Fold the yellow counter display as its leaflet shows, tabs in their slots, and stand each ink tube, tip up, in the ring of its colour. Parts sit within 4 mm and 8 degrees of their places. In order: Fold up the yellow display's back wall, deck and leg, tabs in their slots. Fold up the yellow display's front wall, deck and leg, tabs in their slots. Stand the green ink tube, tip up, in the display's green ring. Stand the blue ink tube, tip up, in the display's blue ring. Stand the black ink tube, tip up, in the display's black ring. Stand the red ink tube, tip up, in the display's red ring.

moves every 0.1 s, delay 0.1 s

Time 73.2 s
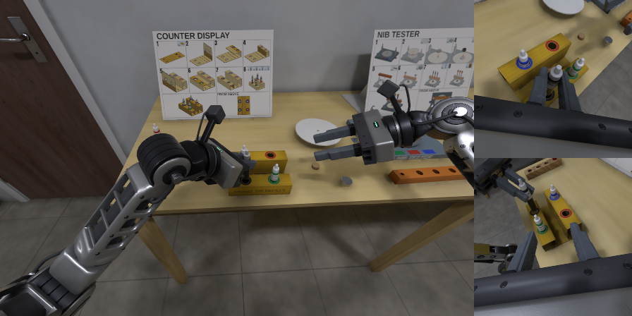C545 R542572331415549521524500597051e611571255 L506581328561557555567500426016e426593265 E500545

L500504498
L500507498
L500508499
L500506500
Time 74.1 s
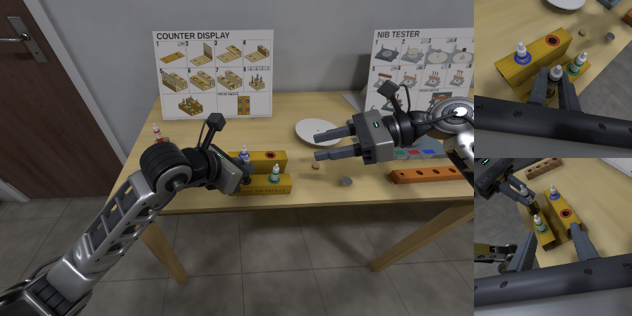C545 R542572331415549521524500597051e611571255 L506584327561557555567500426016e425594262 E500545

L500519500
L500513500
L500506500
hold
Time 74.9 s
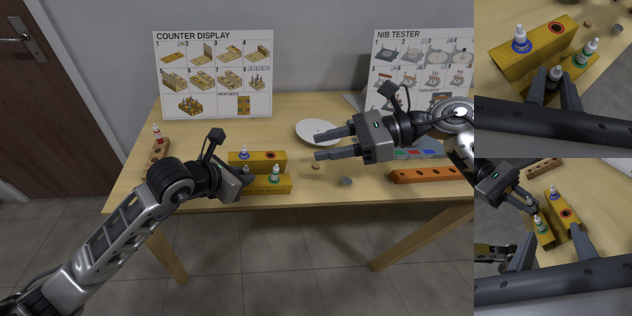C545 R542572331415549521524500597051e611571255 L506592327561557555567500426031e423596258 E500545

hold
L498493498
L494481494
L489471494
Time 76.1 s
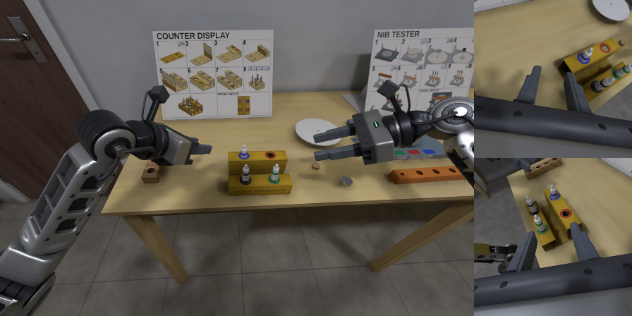C545 R542572331415549521524500597051e611571255 L472578341545564563582498443035e410587264 E500545

L452502526497490502500
L452502527497489503500
L452502527497489503500
L452502526497489502500
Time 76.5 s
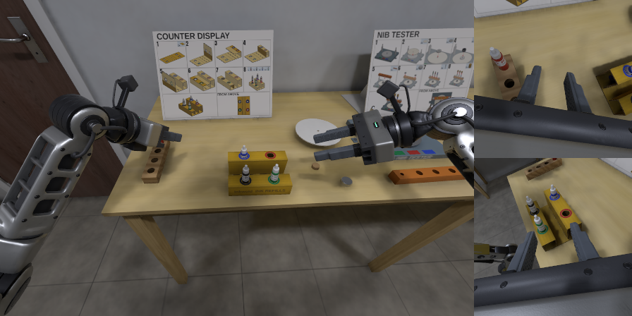C545 R542573331415549521525500597051e611571255 L451579353532568566590499457035e404583265 E500545

L453501525498489502500e493491506
L463501519498492502500e496493506
L483501509499496501500
hold
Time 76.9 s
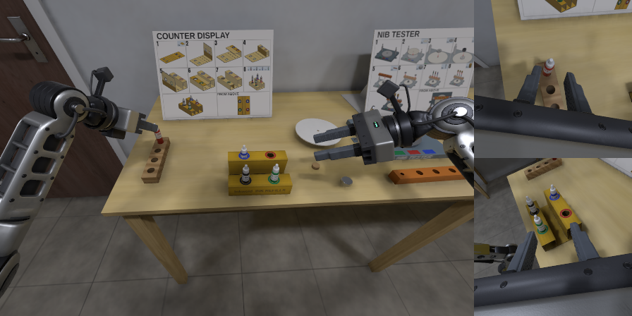C545 R542572331415549521525500597051e611571255 L436579361523571567595500468035e402579267 E500545

R500500500
hold
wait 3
L501500500
hold
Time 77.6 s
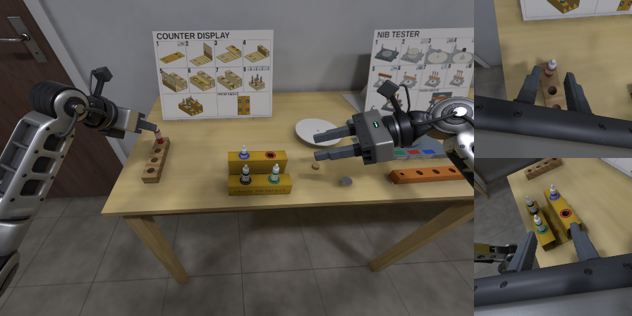C545 R542572331415549521525500597051e611571255 L436579361523571567595500468035e402579267 E500545

hold
hold
L502511511
L505522520
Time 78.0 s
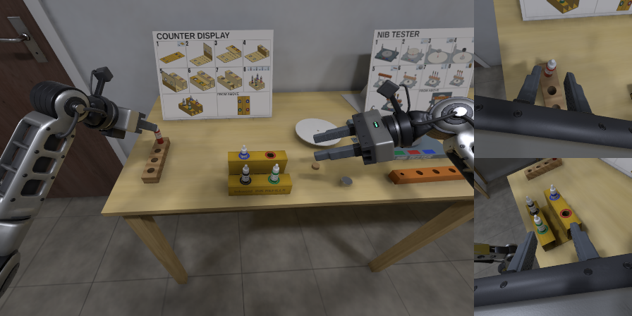C545 R542572331415549521524500597051e611571256 L436581363523570567595500468035e403580268 E500545

L506521519
L504514513
L502507507
hold
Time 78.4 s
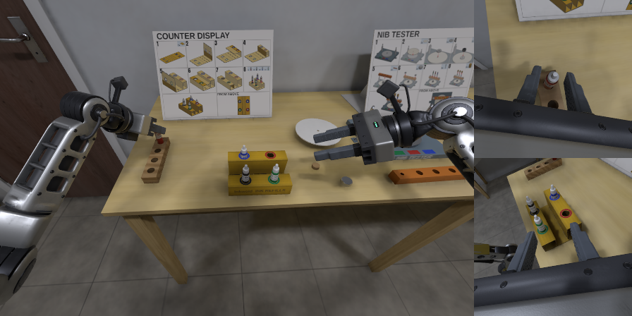C545 R542572331415549521525500597051e611571255 L438588369523571567595500468035e406581270 E500545

hold
L500500499500500500464
hold
hold
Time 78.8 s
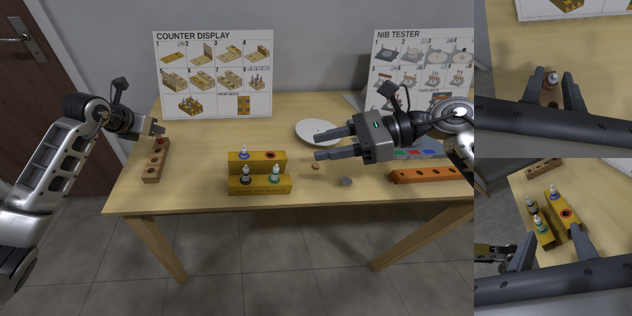C545 R542572331415549521524500597051e611571255 L438588369523571567595500468017e406581270 E500545

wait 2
L500499500
L500496500
L500487500
L502478500
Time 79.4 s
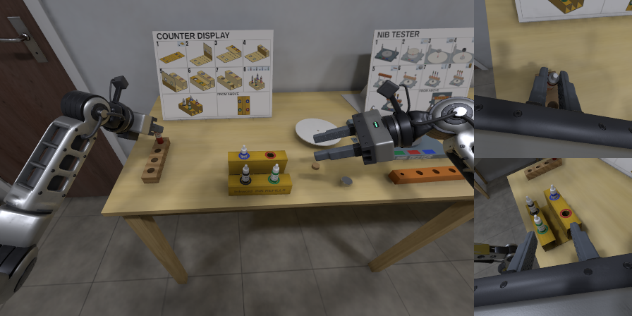C545 R542572331415549521525500597051e611571255 L438585369523571567595500468016e406580271 E500545

L511472498
L523470495500501500500
L535476489500503500500
L544483483500505500500e517501511
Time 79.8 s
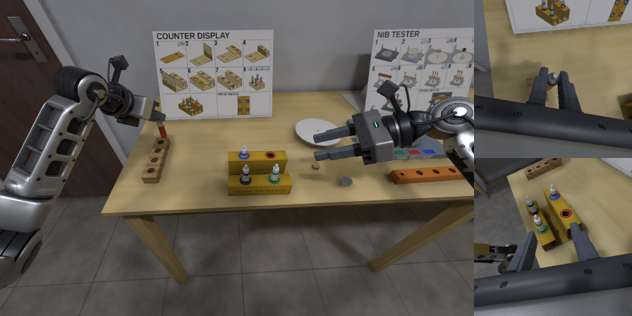C545 R542572331415549521524500597051e611571255 L445575367524570567594500467016e407577275 E500545

L548487480500507500500e520504510
L549488479500507500500
L549489478500507500500
L549489478500507500500
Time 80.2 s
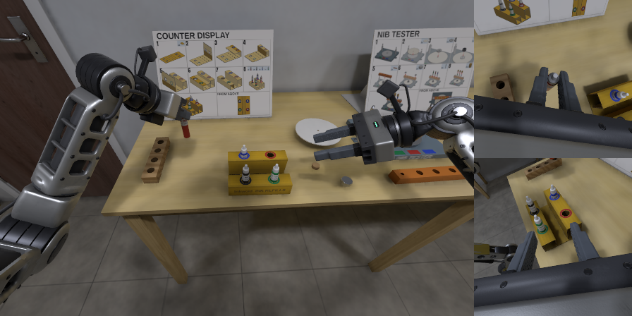C545 R542572331415549521524500597051e611571255 L466569358530570564591500458016e415577280 E500545

L550488478499507500500
L550489479499508500500e518491515
L550491482500509499500e518489514
L551493486500511499500e524492513
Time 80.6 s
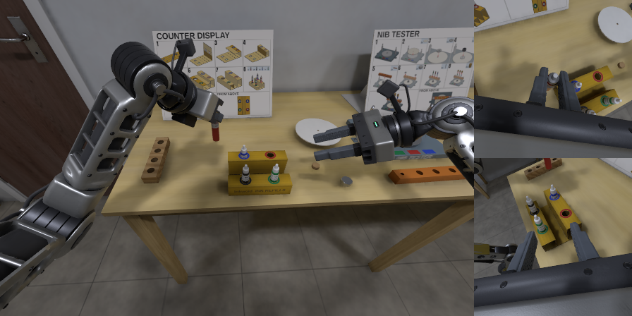C545 R542572331415549521524500597051e611571255 L491564348538571560584500446016e426574287 E500545

L553495491500514500500e529493512
L554499496500516500500
L550507499500514500500
L543515500500511499500
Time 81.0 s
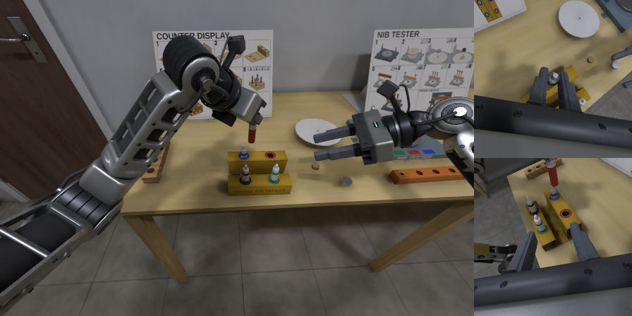C545 R542572331415549521525500597051e611571255 L512563345548571551573500431016e436572291 E500545

L529522501500506499500
L515524501
L505516500
hold
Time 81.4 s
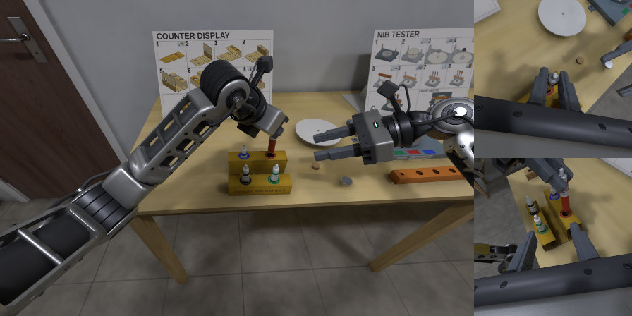C545 R542573331415549521525500597051e611571255 L523572346552571547567500426016e442573291 E500545

hold
hold
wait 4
L499502500
L498504499
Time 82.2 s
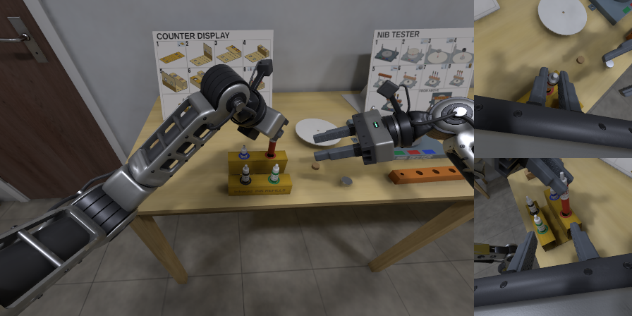C545 R542573331415549521524500597051e611571255 L523572346553571547567500426016e442574290 E500545

L499507498
L500508499
L500506500501500500500
hold
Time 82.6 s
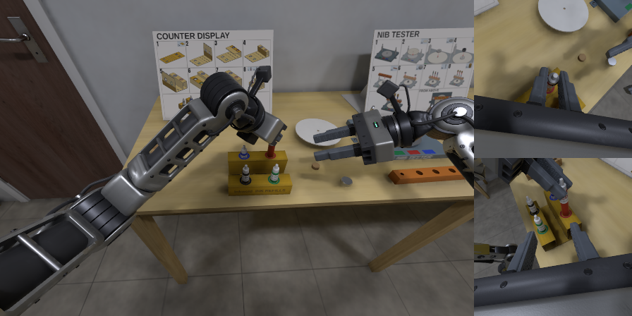C545 R542573331415549521524500597051e611571255 L522575345553571547567500426016e441575289 E500545

hold
hold
L500510500
L500520500e499511491
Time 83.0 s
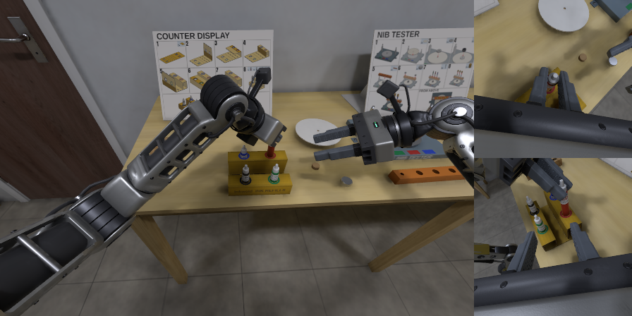C545 R542572331415549521524500597051e611571255 L522577345553570548567500426016e440576288 E500545

L500525500
L500523500
L500517500
L500511500
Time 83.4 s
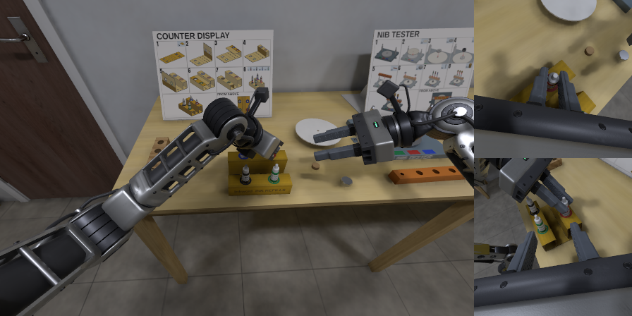C545 R542572331415549521524500597051e611571255 L522586345552570548567500426016e440580285 E500545

L500505500
hold
hold
L500500500500500500516
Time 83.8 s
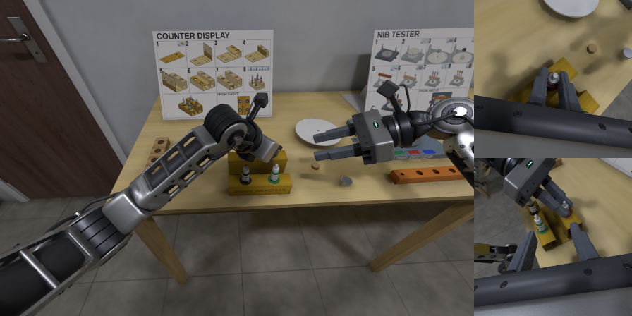C545 R542572331415549521524500597051e611571255 L522588345553570548567500426016e439581284 E500545

hold
hold
hold
L498494498
L495483495
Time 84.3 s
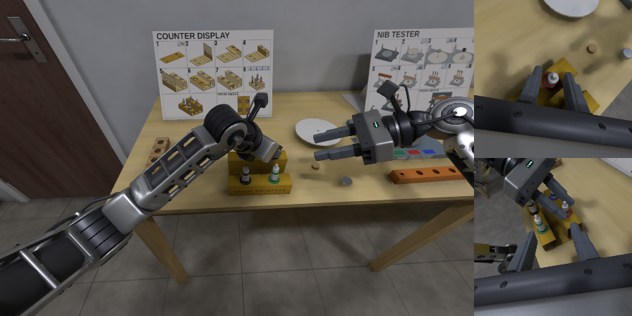C545 R542572331415549521525500597051e611571255 L522588345553570548567500426032e439581284 E500545

L489475494500501499500
L482472493
L473476493502502498500
L463483493503504496500
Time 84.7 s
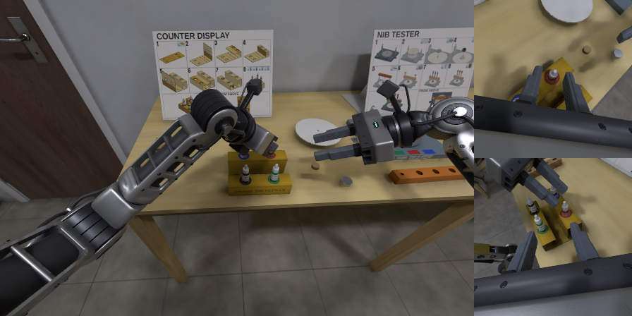C545 R542572331415549521524500597051e611571255 L516577342554569548566500425032e432579285 E500545

L456489494504506495500e460507482
L454490494504506495500
L454490493504506495500
L454490493504506494500
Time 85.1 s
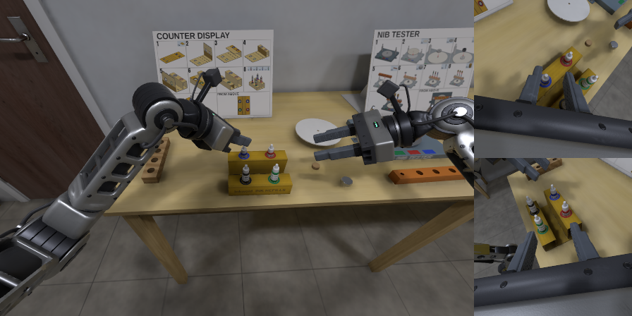C545 R542572331415549521524500597051e611571255 L497572339563562547560500420032e414581276 E500545

L464493495503504496500
L483497498
hold
hold
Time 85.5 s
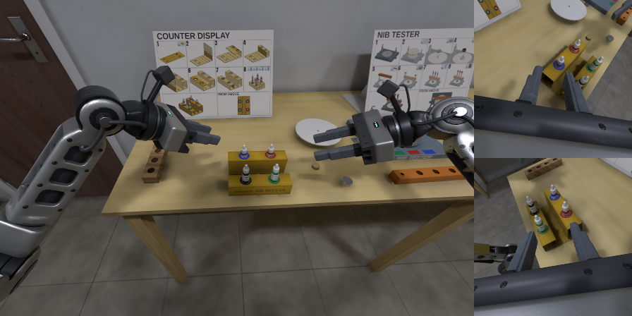C545 R542572331415549521525500597051e611571255 L485569337568557546556500417032e406580271 E500545

hold
hold
hold
hold
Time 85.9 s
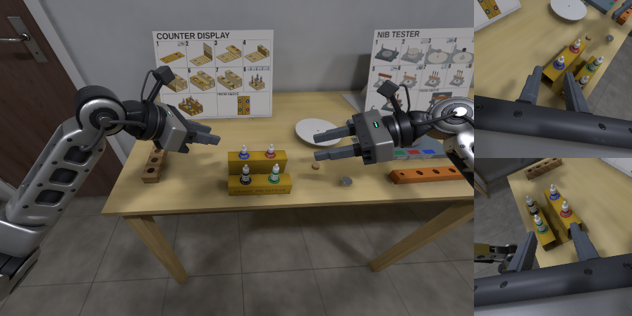C545 R542572331415549521524500597051e611571255 L485569337568558546556500417032e406580271 E500545

hold
hold
hold
hold
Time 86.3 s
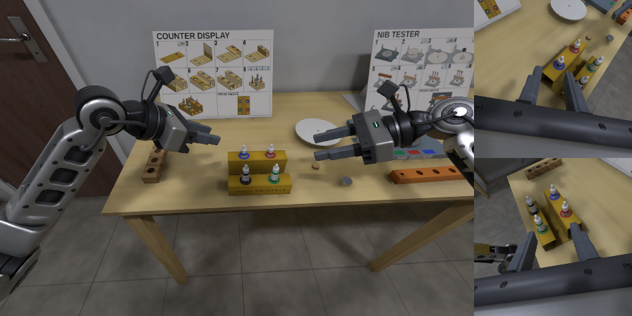C545 R542572331415549521524500597051e611571255 L485569337568558546556500417032e406580271 E500545

done
